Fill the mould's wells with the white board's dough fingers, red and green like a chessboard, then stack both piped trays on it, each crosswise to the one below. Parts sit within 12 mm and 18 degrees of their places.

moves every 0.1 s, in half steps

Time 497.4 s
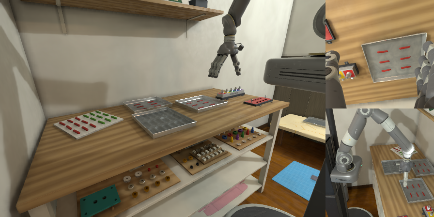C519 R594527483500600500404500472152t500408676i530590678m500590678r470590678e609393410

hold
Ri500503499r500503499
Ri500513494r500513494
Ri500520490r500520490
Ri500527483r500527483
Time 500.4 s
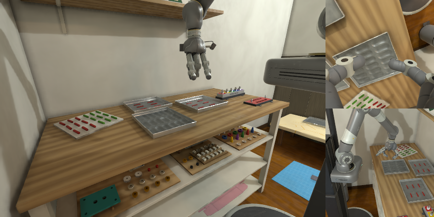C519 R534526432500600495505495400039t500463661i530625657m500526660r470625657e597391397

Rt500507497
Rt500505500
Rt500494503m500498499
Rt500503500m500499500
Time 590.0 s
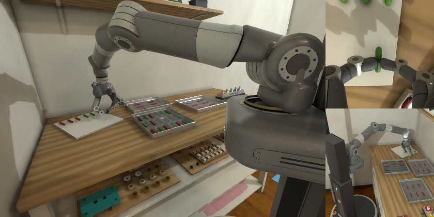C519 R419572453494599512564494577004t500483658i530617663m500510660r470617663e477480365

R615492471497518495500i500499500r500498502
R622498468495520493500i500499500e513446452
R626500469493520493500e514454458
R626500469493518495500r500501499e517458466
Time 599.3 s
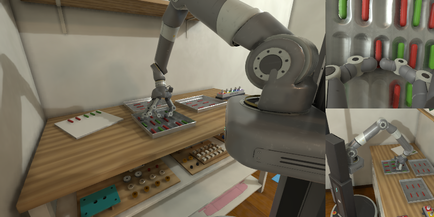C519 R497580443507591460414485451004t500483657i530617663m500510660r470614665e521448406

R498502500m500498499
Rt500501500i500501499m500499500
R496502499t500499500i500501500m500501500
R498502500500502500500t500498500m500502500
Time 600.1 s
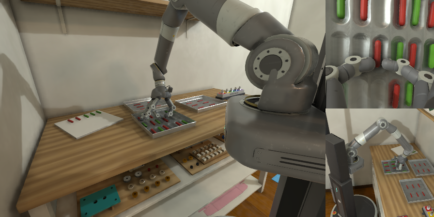C519 R497580443506591460414485452014t500478657i530618662m500516660r470615665e521448406

R496476499t500494501i500505496r500507494
R485470503502498502500i500504497r500506495
R468470510506496503500r500503497
R439476519511494504500i500502498r500505496
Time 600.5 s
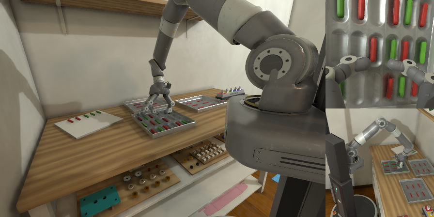C519 R495575443506592461414485451029t500472658i530623659m500524660r470621660e522445403

R412484524517494507500e470504478
R395494529521492510500
R388498532522490512500r500501499
R386500533522490514500
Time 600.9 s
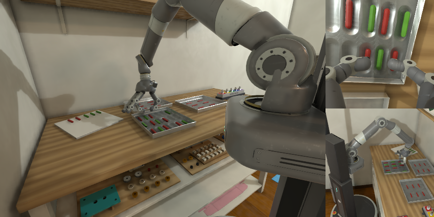C519 R475572449502596474418487444029t500472658i530625657m500525660r470625657e515448400

R384500533522490514500
R384500533522490514500
R385500535522490514500
R385500535521490516500
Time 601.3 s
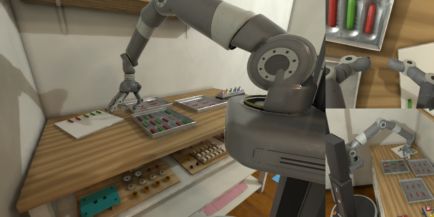C519 R446572458493599490425488435029t500472658i530625657m500525660r470625657e507456399

R384500533521490518500e462542495
R384502533521490518500
R385502535521490518500
R387502538521490518500
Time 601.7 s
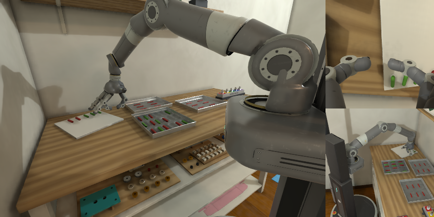C519 R420572465482598503431490428029t500472658i530625657m500525660r470625657e498467399

R390502534519490518500
R403502528517490517500
R422502526513492515500
R452506519510496510500
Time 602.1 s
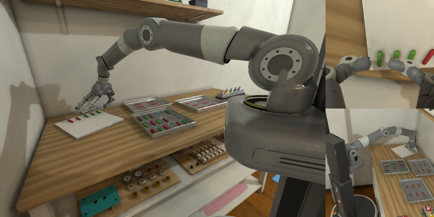C519 R401572471472595512437491423029t500472658i530625657m500525660r470625657e493484401

R478512510
R491508504
R497502504502498502500
hold
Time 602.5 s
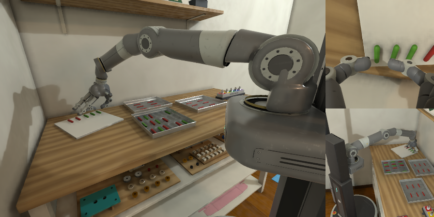C519 R396574473468594515438491422029t500472658i530625657m500525660r470625657e492488401

hold
R502514502t500505500m500496500
R504526503m500495500
R504530503t500505500m500495500
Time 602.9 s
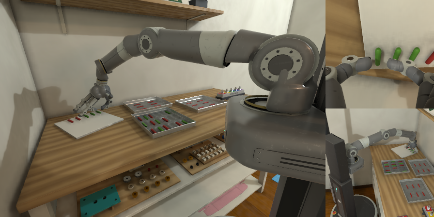C519 R396577473468594515439491422024t500475658i530625657m500522660r470625657e492489401

R502522502t500504500m500495500
R502514500m500495500
R500508500t500503500m500495500
Rt500503500m500495500
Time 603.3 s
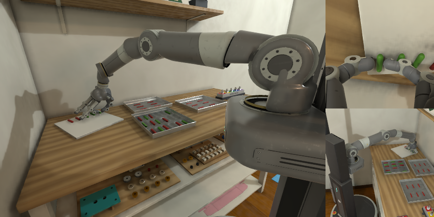C519 R396580474468594515439491422015t500479658i530625657m500517660r470625657e492491402

Rt500504500m500495500
Rt500504500m500495500
Rt500504500m500495500
R500496500t500504500m500495500
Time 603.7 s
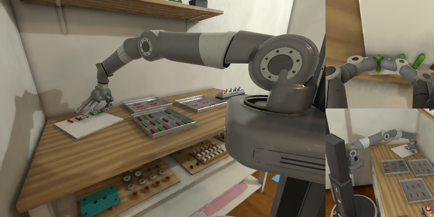C519 R396580474468594515439492422005t500483658i530625657m500511661r470625657e492491402

R500488498t500500499i500498501m500497498r500498501
R506476499i500495504r500496503
R517468497500502502500i500494505r500494505
R540468493498506500500t500502499m500497499
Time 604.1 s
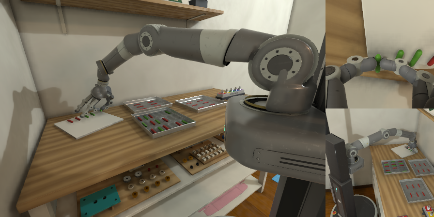C519 R397577473468594515439491422005t500482658i530621659m500510660r470622659e493485401

R565476488496508497500i500495504r500495504
R586480486496510497500
R597484484496512497500i500497502r500497502e537404478
R605490481497512495500
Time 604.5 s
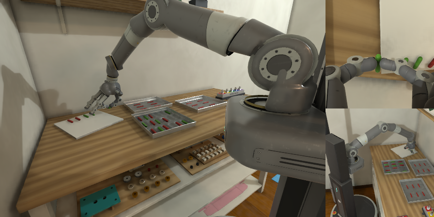C519 R415571470470594515432490427004t500483658i530616664m500510661r470616664e500463398

R612498478495514495500
R618500480495514495500
R620500480495514495500
R616500477493514495500
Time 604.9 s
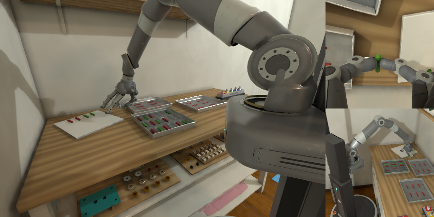C519 R441571466473595516425490435004t500483658i530615665m500510661r470615664e511447395

R616502477493514495500
R618502480495514495500
R618500480495514495500
R614508481494514497500e544466492
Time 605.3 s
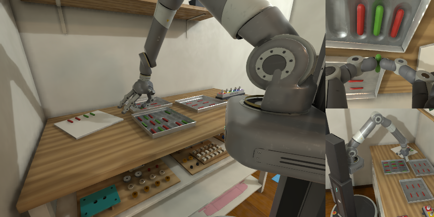C519 R467571461477596515418490444004t500483658i530615665m500510661r470615664e524436393

R609522482494514497500
R592530485494510497500
R570530487496508497500
R542528494498506498500
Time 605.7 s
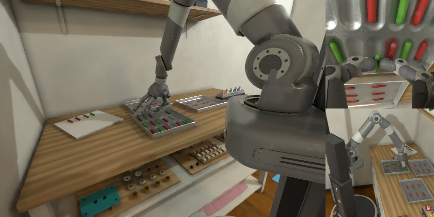C519 R487576458480597514414489451004t500483658i530615665m500510661r470615664e532432394

R517524497
R506520499
R502512500
R500506500
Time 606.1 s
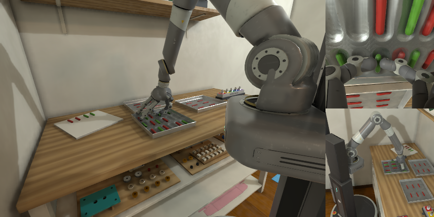C519 R489581457480597514413489452004t500483658i530615665m500510661r470615664e532434397

hold
hold
Rt500501500m500498499
R498502498m500499500
Rt500499500m500501500
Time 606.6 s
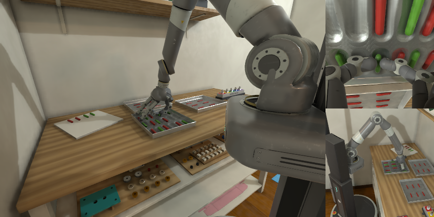C519 R489581457481597514413489452004t500483658i530615665m500510661r470615664e531434396

R498500500t500497500m500503500
R500498500t500495500m500504500
R500496500t500493501i500501499m500508500r500501499
R500486500t500489501i500505496m500513500r500505496
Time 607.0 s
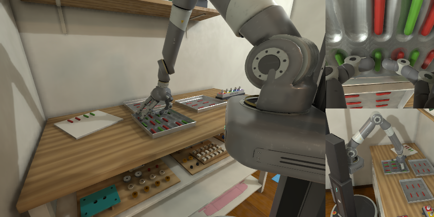C519 R489580457481597514413489452013t500479658i530615664m500514661r470615664e531434396

R496476501t500494500i500507494m500511499r500507495
R484470501500498500500i500507495r500507495
R463470503500494500500r500505496
R430476505502490500500i500503498
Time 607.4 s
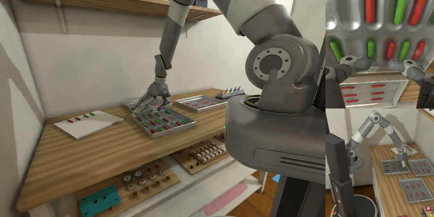C519 R483574458480597514414489449029t500473658i530623658m500525660r470624658e531432393

R400482510504488501500
R382490510504486501500i500501499
R372498510504484503500e437540498
R370500510506484503500
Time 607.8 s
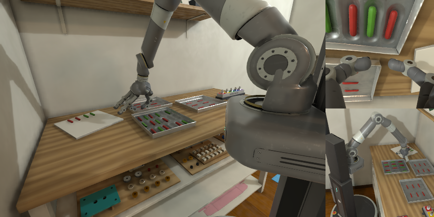C519 R460572460478597514420490441030t500472658i530624657m500525660r470624657e519438392

R368500510506484503500
R370500512505484505500
R371500512505484505500
R370500512505482505500
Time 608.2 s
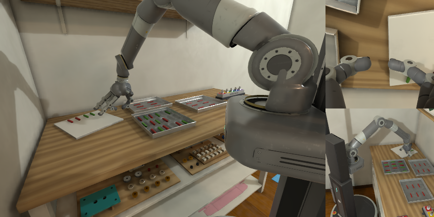C519 R432572462475596514428491431030t500472658i530625657m500525660r470624657e506451393

R372500510505482505500
R382500510505486505500
R392500510505488505500
R402500510503488505500
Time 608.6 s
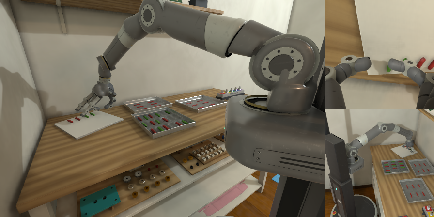C519 R405572464471595514436492423030t500472658i530625657m500525660r470624657e495469396

R419502511503488505500
R433502510503490505500
R457506504
R477510502
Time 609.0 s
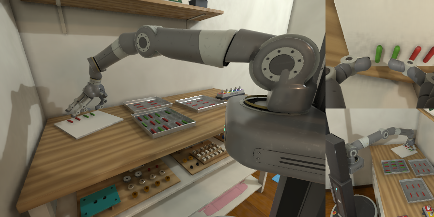C519 R391573465469594513442492419030t500472658i530625657m500525660r470624657e490488398

R491506502
hold
hold
R500502500t500501500m500499500
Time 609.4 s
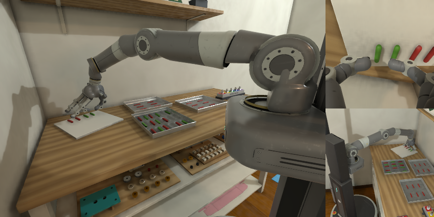C519 R389574465468594513442491419030t500472658i530625657m500525660r470624657e489490398

R500514500500504502500t500505500m500495500
R502526500502510502500
R502526498502512500500t500504500m500495500
R500520498500508500500t500503500m500495500
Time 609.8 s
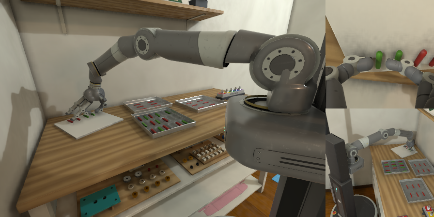C519 R390578465468594516437491423020t500477658i530625657m500520660r470624657e489490397

R500514500t500503500m500495500
R502510502t500503500m500495500
Rt500504500m500495500
Rt500504500m500495500
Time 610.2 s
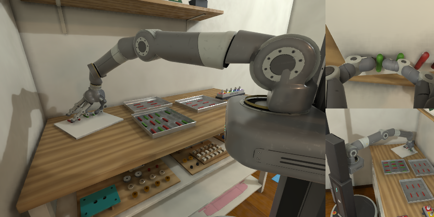C519 R390580465468594516436491423012t500480658i530625657m500515660r470624657e488491397

Rt500504500m500495500
Rt500504500m500495500
R500496500t500504500m500495500
R500488500t500500499i500498501m500497498r500499501
